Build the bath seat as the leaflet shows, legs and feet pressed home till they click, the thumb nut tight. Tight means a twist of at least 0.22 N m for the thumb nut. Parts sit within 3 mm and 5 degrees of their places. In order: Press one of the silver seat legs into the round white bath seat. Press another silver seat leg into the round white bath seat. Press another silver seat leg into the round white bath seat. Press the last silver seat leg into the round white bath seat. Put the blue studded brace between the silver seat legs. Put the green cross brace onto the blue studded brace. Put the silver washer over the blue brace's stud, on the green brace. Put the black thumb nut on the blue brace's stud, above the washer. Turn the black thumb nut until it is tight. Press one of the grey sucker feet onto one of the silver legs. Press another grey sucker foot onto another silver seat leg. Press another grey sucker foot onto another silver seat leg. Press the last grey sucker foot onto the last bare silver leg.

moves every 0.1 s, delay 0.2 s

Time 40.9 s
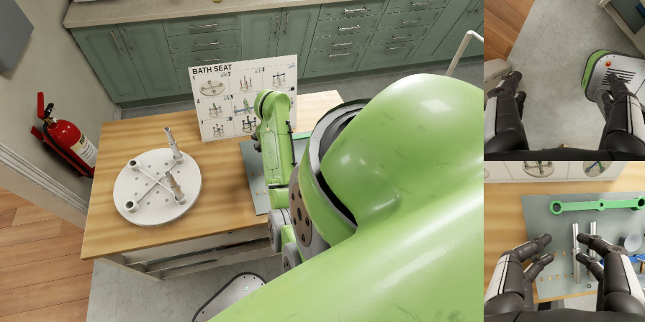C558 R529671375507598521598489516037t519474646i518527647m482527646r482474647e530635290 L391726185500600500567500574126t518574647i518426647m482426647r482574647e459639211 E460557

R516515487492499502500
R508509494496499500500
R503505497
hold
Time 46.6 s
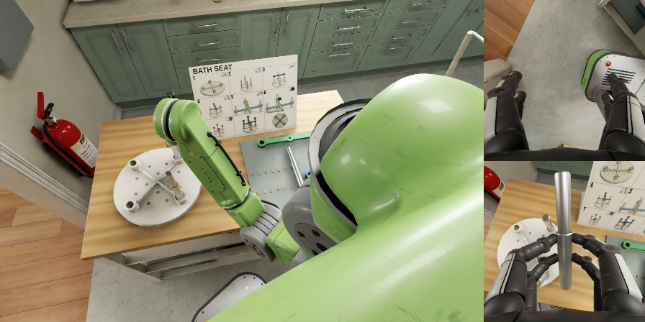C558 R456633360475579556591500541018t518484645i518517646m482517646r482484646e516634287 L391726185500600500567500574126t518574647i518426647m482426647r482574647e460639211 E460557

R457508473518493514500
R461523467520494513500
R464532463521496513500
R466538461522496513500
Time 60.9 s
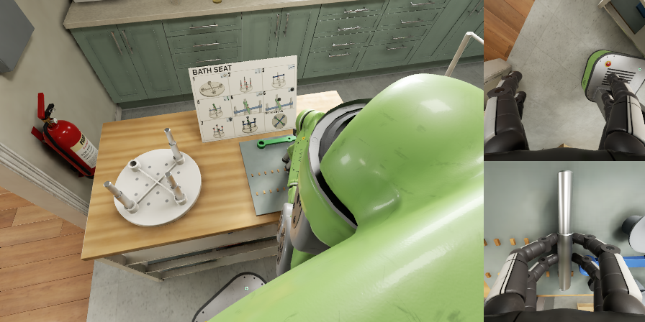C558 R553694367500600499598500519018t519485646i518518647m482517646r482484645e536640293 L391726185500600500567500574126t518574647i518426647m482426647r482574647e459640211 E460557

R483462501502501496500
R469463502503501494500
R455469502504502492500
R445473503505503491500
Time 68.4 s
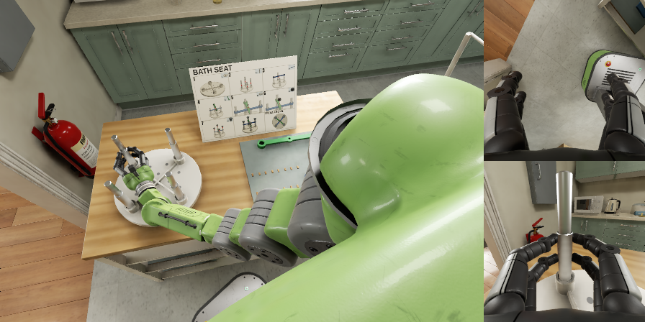C557 R399673366441498581581498559018t519484646i518518647m482517646r482484645e500640288 L391727185500600500567500574126t518574647i518426647m482426647r482574647e460641212 E460557

hold
hold
hold
hold
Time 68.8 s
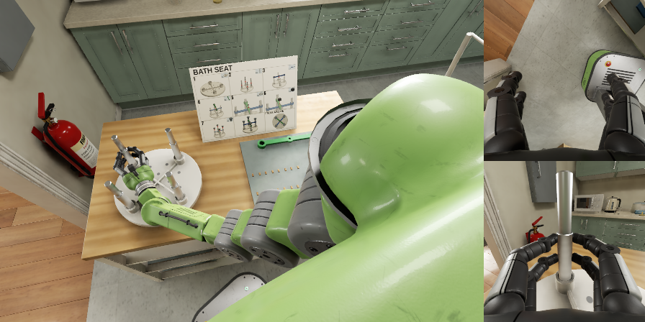C558 R400673366441500581581498559018t518485646i518518646m482517646r482484645e501640287 L391727185500600500567500574126t518574647i518426647m482426647r482574647e460641211 E460557

hold
R501499500t500516493i500475488m500477490r500522490
R501500500t501500500i500499500m500499500r500501500
Rt500499500i500501500m500501500r500499500
R501500500t500499500i500501500m500501500r500499500
Rt499499500i500501500m500501500r500499500
Rt500498500i500502500m500502500r500498500
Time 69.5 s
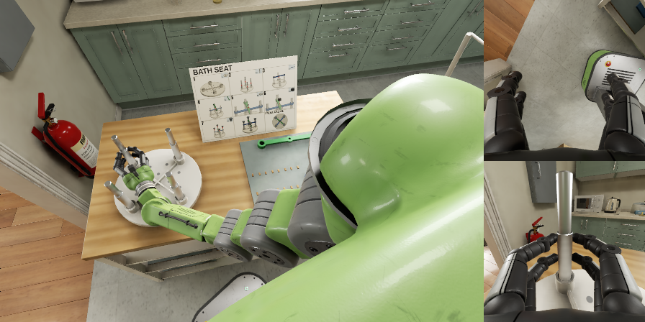C558 R400673366441500581581498559022t519482647i518520647m482519647r482482646e501640287 L391727185500600500567500574126t518574647i518426647m482426647r482574647e460641211 E460557

Rt500491499i500507499m500508499r500491500
Rt500491500m500508500
Rt500494500i500504500m500505500r500495501
hold
hold
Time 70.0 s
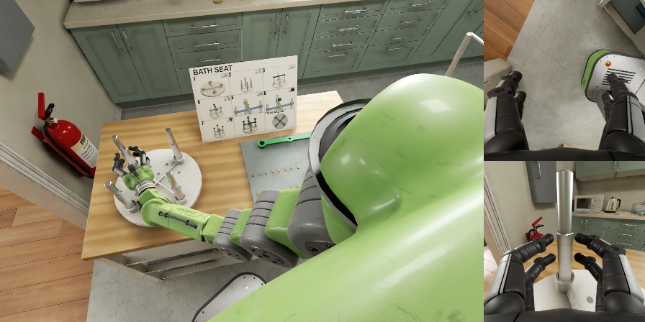C558 R400673366441500581581498559037t519474646i518526646m482527646r482474646e501640287 L391727185500600500567500574126t518574647i518426647m482426647r482574647e460641211 E460557

hold
hold
R501500499
Rr500499500
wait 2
R504497497
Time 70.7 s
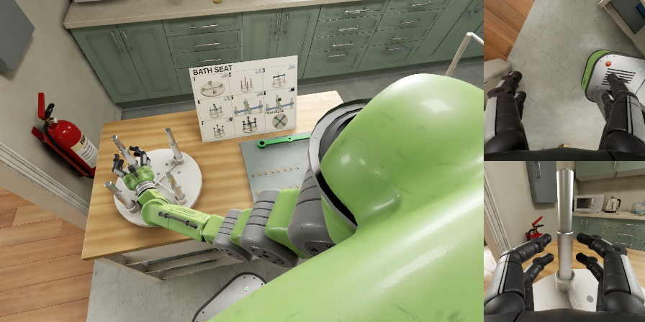C558 R400673366441500581581498559038t519473646i518527647m482527646r482473647e500640287 L391727185500600500567500574126t518574647i518426647m482426647r482574647e460641211 E460557

R507495493
R512490485
R518483480
R524472480499504501500
R528461485497509501500t500502500i500497500m500498500r500504500
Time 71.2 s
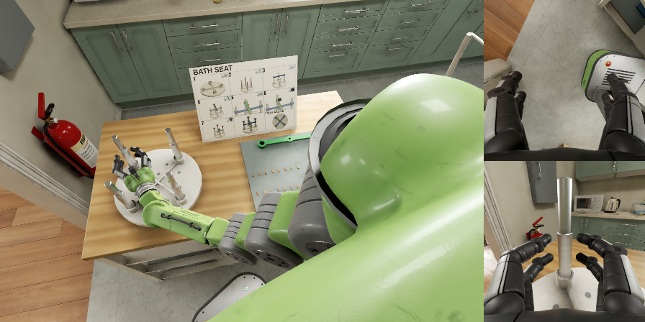C558 R402671362441500581581498559038t519473646i518527647m482527646r482473647e505642285 L391727185500600500567500574126t518574647i518426647m482426647r482574647e460641211 E460557

R531451496495514502500t500505500i500495500m500495500r500505500
R532445507493519502500
R533442515491523502500t500503499i500495498m500496499r500505498
R533441518490524502500t500510497i500484495m500485496r500517495
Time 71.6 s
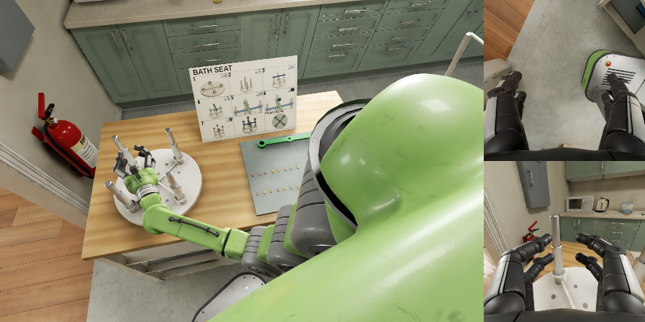C557 R415654358453504588588502547032t519476646i518524647m482524646r482476647e517645279 L391727185500600500567500574126t518574647i518426647m482426647r482574647e460641211 E460557

R533441519490525503500t500500501i500500501m500499500r500501500
R533440519490525503500t500498501i500504501r500496501
R533439519490526503500i500508502r500492502
R534439520490526502500m500503501r500496501
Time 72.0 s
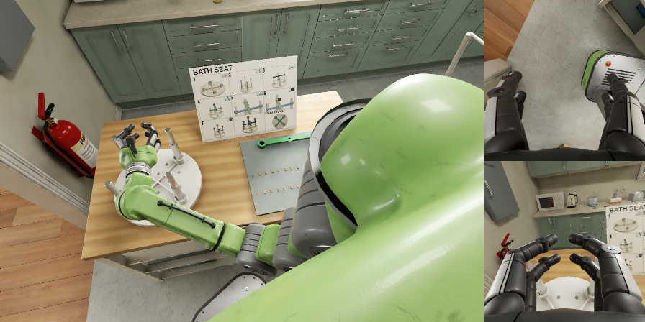C558 R427633364479514597598509520016t518483645i518514644m482516644r482486644e512643280 L391727185500600500567500574126t518574647i518426647m482426647r482574647e460641211 E460557

R534439520490526502500
R535439520489526502500
R535438520489526503500
R535439521490526503500
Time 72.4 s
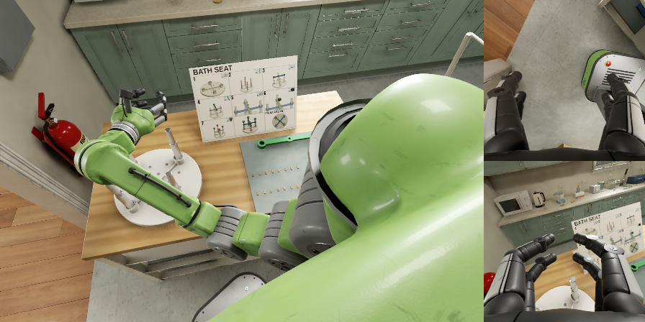C558 R441609372512528595598512484028t518478646i518522646m482522646r482478646e495633288 L391727185500600500567500574126t518574647i518426647m482426647r482574647e460641211 E460557

R536443520490525503500
R538452519489522503500
R541473515489517503500e494463532
R544493511489512504500e510480524 Le500501500
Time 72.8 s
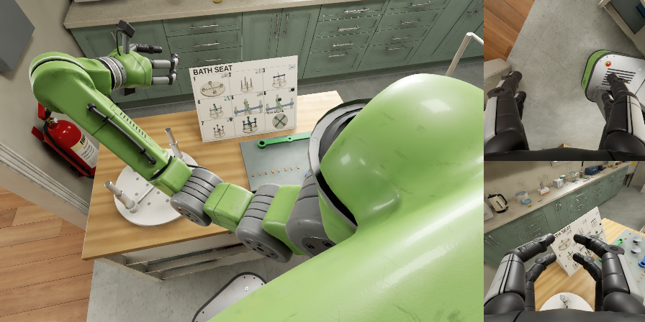C558 R456586380542542580586510450028t518478646i518522646m482522646r482478647e479613303 L391727185500600500567500574126t518574647i518426647m482426647r482574647e460641211 E460557

R539510507490507504500e524489509 Le500502500
R533518503491503503500
R529523500492502503500
R529525500492501503500
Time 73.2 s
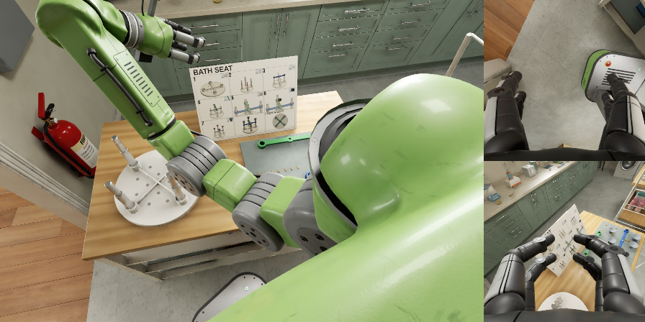C558 R474583384553557563574505433028t519478646i518522646m482522646r482478647e485602311 L391727185500600500567500574126t518574647i518426647m482426647r482574647e460642211 E460557

R538533502490501504500
R547542503488501505500
R553547503487502506500
R554547502486502507500
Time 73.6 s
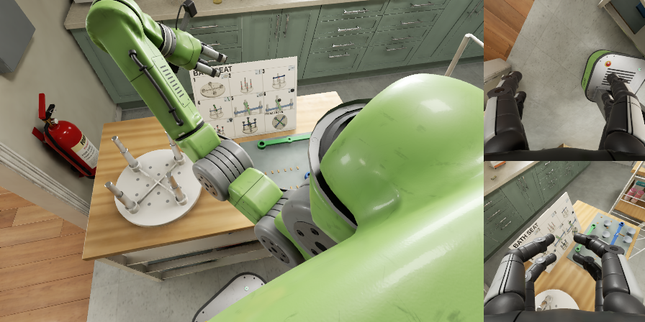C558 R488596385550567554573500432028t519478646i518522646m482522646r482478647e500605309 L391728185500600500567500574126t518574647i518426647m482426647r482574647e460642211 E460557

R553546502486502507500
R552546502486501506500
R551547502486501505500
R551547502486501506500
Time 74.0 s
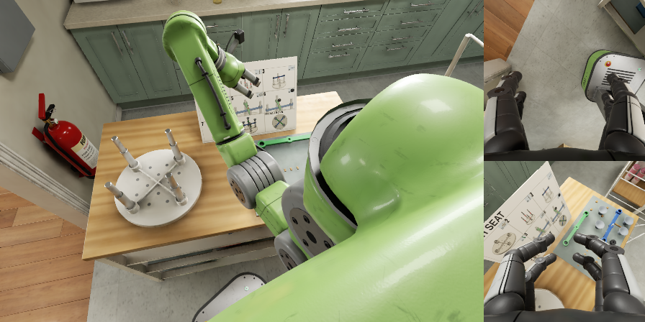C558 R506614385545579541572494431028t519478646i518522646m482522646r482478647e510610308 L391727185500600500567500574126t518574647i518426647m482426647r482574647e460642211 E460557

R552547502487501506500
R553546501487502506500
R553546499488503507500
R552544495490506508500
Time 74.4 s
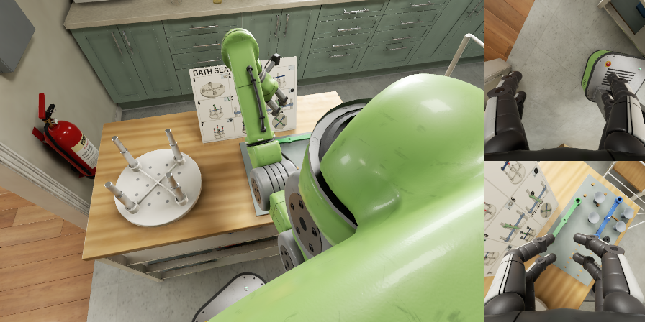C558 R527634386538589523572486432028t518478646i518522646m482522646r482478647e522618309 L391728185500600500567500574126t518574647i518426647m482426647r482574647e460642211 E460557

R551541487494511509500
R552538480497516510500
R552537472500520512500
R552536468501523512500
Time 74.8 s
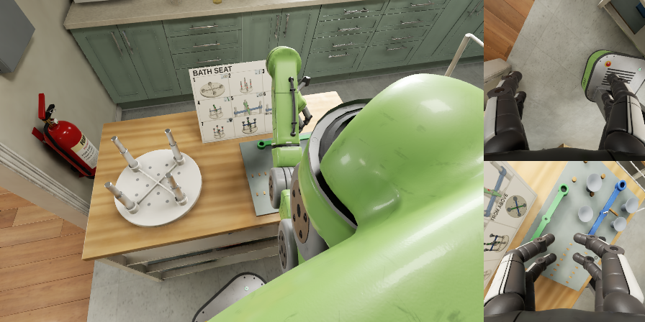C558 R551655383527596505566485426028t519478646i518522646m482522646r482478647e534627308 L391727185500600500567500574126t518574647i518426647m482426647r482574647e460642211 E460557

R550535466502524512500
R547534468502523512500
R540532474501519510500
R530528480501514507500
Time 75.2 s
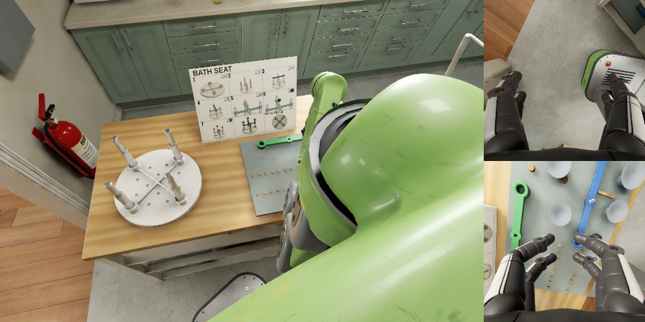C558 R570669372512599500544495410028t518478646i518522646m482522646r482478647e541633303 L391727185500600500567500574126t518574647i518426647m482426647r482574647e460642211 E460557

R517520488501509504500
R508511494
R502504498500501500500
R500501499
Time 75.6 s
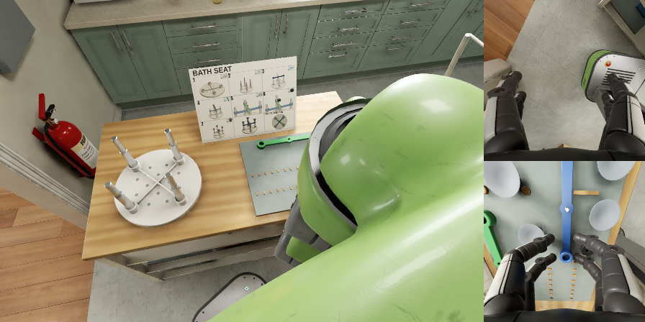C558 R582681363500600500524500403028t518478646i518522646m482522646r482478647e545637298 L391727185500600500567500574126t518574647i518426647m482426647r482574647e459642211 E460557

hold
hold
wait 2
R499499498
hold
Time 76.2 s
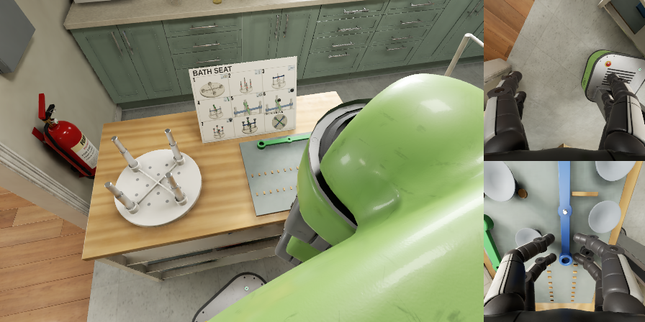C558 R583682363500600500523500403028t518478646i518522646m482522646r482478647e546637298 L391727185500600500567500574126t518574647i518426647m482426647r482574647e459642211 E460557

hold
hold
R500504499e500507501 Le502507501
R500510499
R500518499500501500500
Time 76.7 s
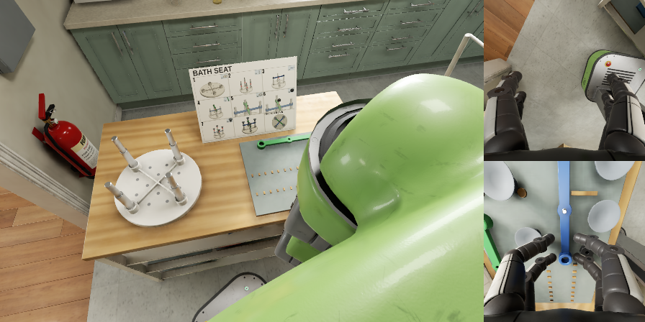C558 R583682363500600500523500403028t518478646i518522646m482522646r482478647e545638298 L391727185500600500567500574126t518574647i518426647m482426647r482574647e460642211 E460557

R500522500
R500526499
R500524499
R500518499
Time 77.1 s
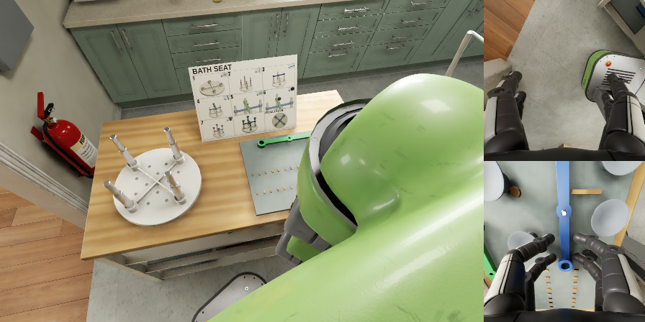C558 R583688363500600500522500402028t518478646i518522646m482522646r482478647e545639297 L391725185500600500567500574126t518574647i518426647m482426647r482574647e460642211 E460557

R500511499
R500504499500500499500
R500501499
hold
